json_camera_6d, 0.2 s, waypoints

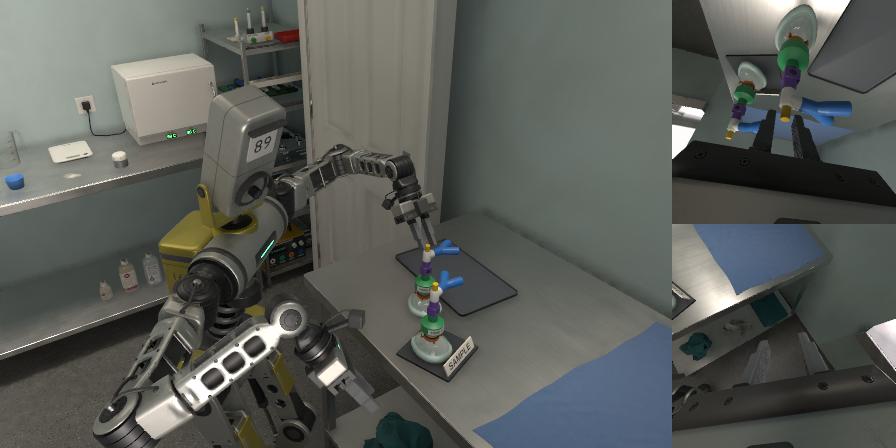R 55 294 925, 65 71 27, 14 24 -96, 40. L 237 50 1418, 35 94 -2, 84 -30 46, 24. Base. Camera 981, -3 -86 -51
{"right": {"position": [0.055, 0.294, 0.925], "rotation": [0.750, -0.659, -0.055, 0.136, 0.236, -0.962], "gripper": 0.040}, "left": {"position": [0.237, 0.050, 1.418], "rotation": [-0.427, 0.177, 0.887, 0.836, -0.298, 0.461], "gripper": 0.024}, "base": [0.000, 0.000, 0.000]}

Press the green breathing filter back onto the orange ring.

{"right": {"position": [0.055, 0.294, 0.925], "rotation": [0.750, -0.659, -0.056, 0.136, 0.236, -0.962], "gripper": 0.040}, "left": {"position": [0.237, 0.050, 1.418], "rotation": [-0.425, 0.177, 0.888, 0.837, -0.297, 0.460], "gripper": 0.024}, "base": [0.000, 0.000, 0.000]}
